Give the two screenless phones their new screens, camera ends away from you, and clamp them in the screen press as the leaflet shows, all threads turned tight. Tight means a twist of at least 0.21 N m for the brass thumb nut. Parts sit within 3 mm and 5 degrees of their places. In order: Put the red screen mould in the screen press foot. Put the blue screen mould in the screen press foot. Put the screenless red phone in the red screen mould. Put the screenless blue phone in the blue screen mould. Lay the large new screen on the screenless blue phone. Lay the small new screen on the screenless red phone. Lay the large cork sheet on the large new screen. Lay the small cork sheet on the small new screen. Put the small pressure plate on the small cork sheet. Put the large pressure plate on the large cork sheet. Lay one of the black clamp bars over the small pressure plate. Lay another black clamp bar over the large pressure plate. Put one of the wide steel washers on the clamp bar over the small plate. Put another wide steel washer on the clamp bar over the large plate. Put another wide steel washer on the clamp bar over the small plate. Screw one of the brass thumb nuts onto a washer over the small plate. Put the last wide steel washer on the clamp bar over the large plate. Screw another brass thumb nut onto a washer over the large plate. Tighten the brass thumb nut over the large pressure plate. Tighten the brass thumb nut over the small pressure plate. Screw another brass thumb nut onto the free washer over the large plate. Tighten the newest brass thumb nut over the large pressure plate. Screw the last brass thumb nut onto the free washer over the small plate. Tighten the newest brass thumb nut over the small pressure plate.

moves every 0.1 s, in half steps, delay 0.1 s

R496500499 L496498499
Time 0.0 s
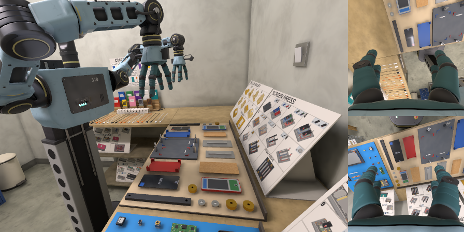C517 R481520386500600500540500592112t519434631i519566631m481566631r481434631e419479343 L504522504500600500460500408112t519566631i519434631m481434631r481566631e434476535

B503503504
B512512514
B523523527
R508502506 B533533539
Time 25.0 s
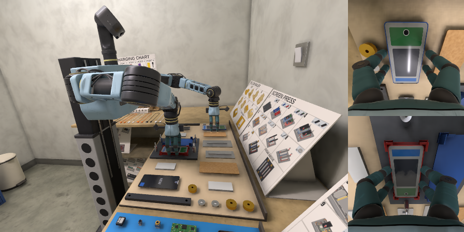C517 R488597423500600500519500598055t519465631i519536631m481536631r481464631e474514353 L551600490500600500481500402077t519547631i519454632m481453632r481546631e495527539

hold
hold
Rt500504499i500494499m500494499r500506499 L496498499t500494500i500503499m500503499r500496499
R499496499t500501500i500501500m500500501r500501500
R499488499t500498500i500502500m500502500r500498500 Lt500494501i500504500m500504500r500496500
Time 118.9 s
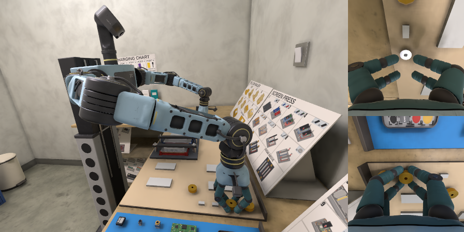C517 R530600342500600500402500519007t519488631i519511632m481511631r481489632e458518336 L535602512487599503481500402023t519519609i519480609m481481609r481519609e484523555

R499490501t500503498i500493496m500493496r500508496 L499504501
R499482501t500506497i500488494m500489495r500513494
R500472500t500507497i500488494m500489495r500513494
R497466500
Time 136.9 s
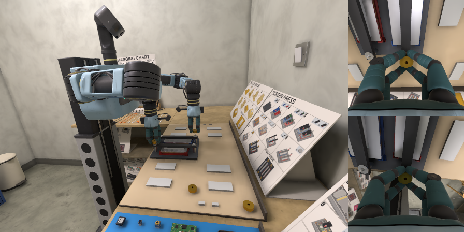C517 R465587427500600500494500400000t519491630i519507630m481507629r481491630e475511355 L516583442500600500521500598001t519509630i519492630m481494630r481508630e503527517

hold
L499500501
hold
Lt499494497i501509496m501509496r501490495
Li501509496m501509496r501490495
Li501509496m501509496r501490495
Lt499495498i501509497m501509496r501490496
L499500499i501509497m501509496r501491496
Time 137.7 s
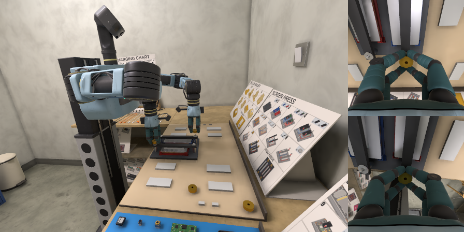C517 R465587427500600500494500400000t519491630i519507630m481507629r481491630e475511355 L516583442500600500521500598001t519509629i519492630m481493630r481508630e503527518

L499504499i501509496m501509496r501491496
L499506499i501509496m501509496r501491496
L499508499i501509496m501509496r501491496
L499508499i501509496m501509496r501491496
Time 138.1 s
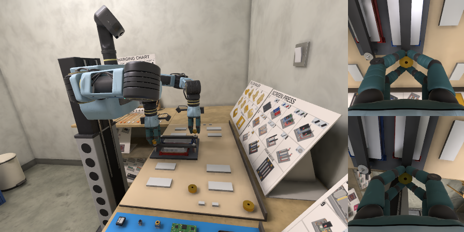C517 R465587427500600500494500400000t519491630i519507630m481507629r481491630e475511355 L516584442500600500521500598001t519509629i519492630m481493630r481508630e503527517

L497510500i501509496m501509496r501491496e501496499
L497508500i502509496m502509496r502491496e500500500
L497506500i502509496m502509496r502491496e500500500
L499506499i502509496m502509496r502491496e500500500
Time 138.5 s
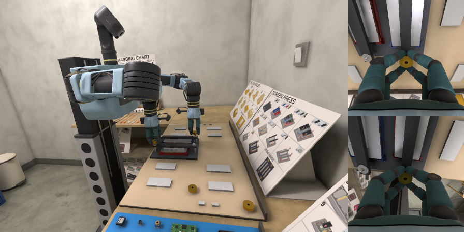C517 R465587427500600500494500400000t519491630i519507630m481507629r481491630e475511355 L516586442500600500521500598001t519509629i519492630m481493630r481508630e503527517

Li502509496m502509496r502491496
Li502509496m502509496r502491496
L497500500i502509496m502509496r502491496
Li502509496m502509496r502491496
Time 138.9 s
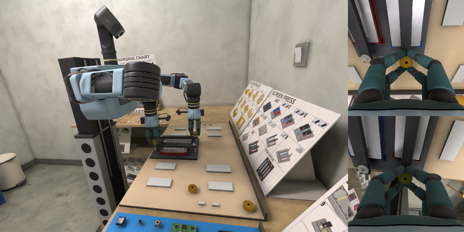C517 R465587427500600500494500400000t519491630i519507630m481507629r481491630e475511355 L516587442500600500521500598001t519509629i519492630m481493630r481508630e503527517

Li502509496m502509496r502491496
Li502508496m502510496r502490496
Li502508496m502510496r502490496
R499498499500528500500 L497498500500524500500i502508496m502509496r502490495
R499500499500574500500e499502499 L496498501500568500500i502508496m502509495r502490495
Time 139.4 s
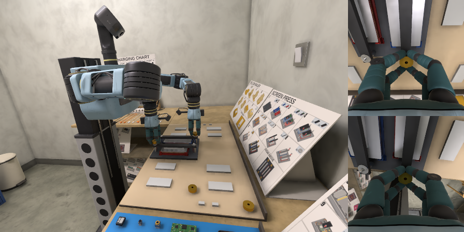C517 R465587427500600500494500400000t519491630i519507630m481507629r481491630e475511355 L516587442500600500521500598000t519509629i519492630m481493630r481508630e503527517

R499500499500618500500 L496498501500608500500t499495498i502508496m502509496r502490495
R497498500499642499500 L496498501500632500500i502509496m502509496r502490495
R497498500499650499500 L496498501500640500500i502509496m502509496r502490495
R499500499499652499500t499505498i500490496m500490496r500512495 L496498501500640500500i502508496m502509496r502490495
